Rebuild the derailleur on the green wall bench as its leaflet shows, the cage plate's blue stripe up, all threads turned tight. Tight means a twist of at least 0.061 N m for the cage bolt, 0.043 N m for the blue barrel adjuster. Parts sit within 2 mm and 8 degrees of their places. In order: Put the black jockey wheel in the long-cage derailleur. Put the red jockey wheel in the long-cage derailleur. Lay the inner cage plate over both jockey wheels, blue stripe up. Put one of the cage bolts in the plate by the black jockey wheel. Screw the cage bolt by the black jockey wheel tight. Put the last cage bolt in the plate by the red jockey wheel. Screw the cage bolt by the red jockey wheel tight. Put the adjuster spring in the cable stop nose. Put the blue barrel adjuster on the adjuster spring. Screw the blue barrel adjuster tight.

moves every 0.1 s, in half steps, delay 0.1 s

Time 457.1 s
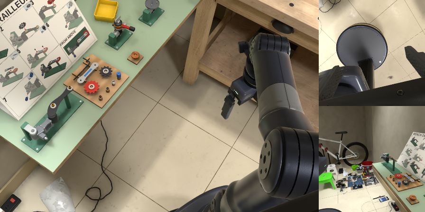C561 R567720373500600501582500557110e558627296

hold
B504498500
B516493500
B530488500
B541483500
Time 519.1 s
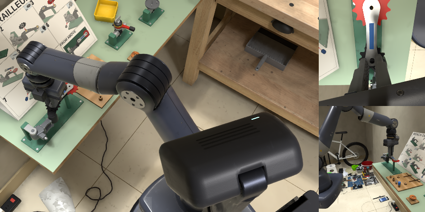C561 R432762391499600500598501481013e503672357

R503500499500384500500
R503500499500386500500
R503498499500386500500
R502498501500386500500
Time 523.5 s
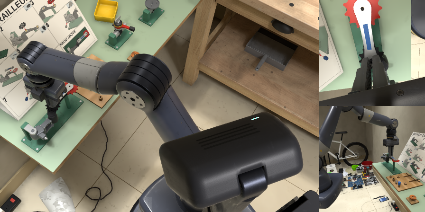C561 R432763391499600500585501448006e503672357

R502498501500618500500
R502498501500618500500
R502498501500620500500
R502498501500592500500
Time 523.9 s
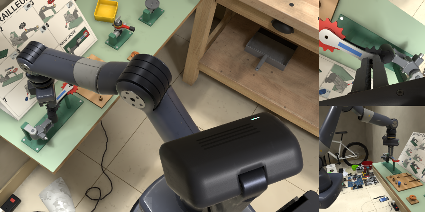C561 R432763392499600500513500401007e503672357

R502498501502544501500
hold
R503498499500502500500
hold
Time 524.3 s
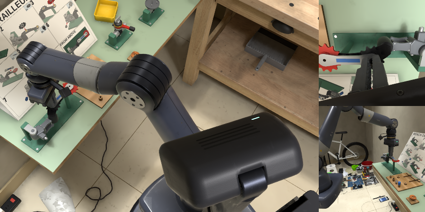C561 R432763392499600500472500404007e503672357

hold
R503498499500500500510
R503498499500500500509
hold
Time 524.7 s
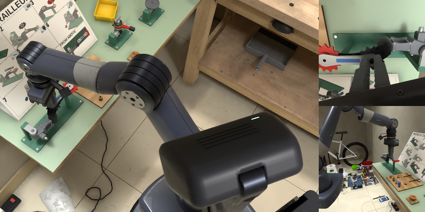C561 R432763392499600500472500404015e503672357

hold
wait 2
R507480504500484500500
R515462510500462500504
R534462522499436502500
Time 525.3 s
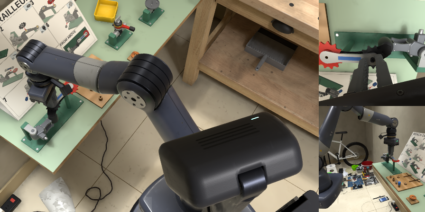C561 R433760392500600500480500402016e504672357

R549476532499412502500
R556492539500404500500
R558500540500402500500
R558506540500402500500
